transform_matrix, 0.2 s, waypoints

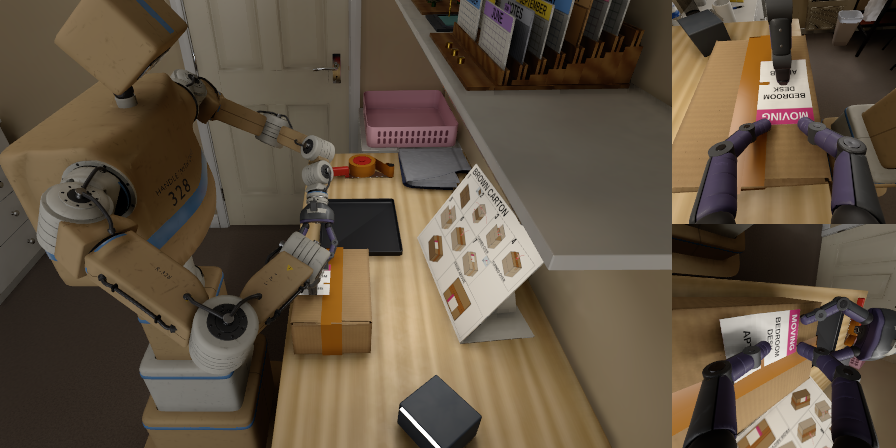R 365 -28 148, 0 67 -74, 0 74 67, 30, tips 0 -24 146, 0 23 146. L 367 41 129, 0 -77 -64, -100 1 0, 31, tips 0 24 146, 0 -23 147. Base. Camera 441 -808 872, -2 80 -60, 100 1 -2
right matrix: -1.000 -0.002 0.004 0.365 0.001 0.742 0.670 -0.028 -0.004 0.670 -0.742 0.148; gripper: 0.030; thumb: 0.000 -0.024 0.146; index: 0.000 0.023 0.146
left matrix: -0.009 -1.000 -0.005 0.367 -0.642 0.009 -0.766 0.041 0.766 -0.004 -0.642 0.129; gripper: 0.031; thumb: 0.000 0.024 0.146; index: 0.000 -0.023 0.147
base: 0.000 0.000 0.000

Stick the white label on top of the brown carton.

right matrix: -1.000 -0.002 0.004 0.365 0.002 0.742 0.670 -0.029 -0.005 0.670 -0.742 0.146; gripper: 0.031
left matrix: -0.009 -1.000 -0.009 0.365 -0.644 0.013 -0.765 0.041 0.765 -0.001 -0.644 0.126; gripper: 0.033; thumb: 0.000 0.027 0.147; index: 0.000 -0.024 0.148
